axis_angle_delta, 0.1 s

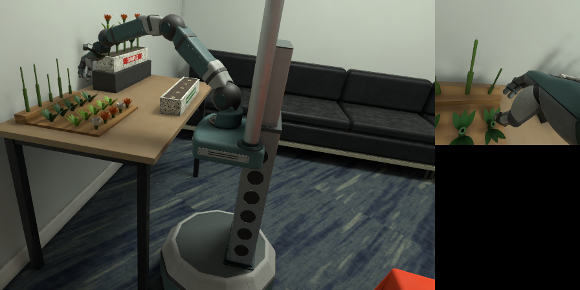R 776 -194 894, 16 20 -97, 81 -58 2, 45, tips 15 17 124, 24 77 125, 6 77 125. Base. Camera -68 1117 1281, 11 -90 -43, -98 -18 11

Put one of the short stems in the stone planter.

position: 4.4 -0.7 -2.2; rotation: -0.07 -1.00 -0.06 2.2; gripper: 4.6; thumb: 0.0 0.0 0.0; index: 0.0 0.0 0.0; middle: 0.0 0.0 0.0
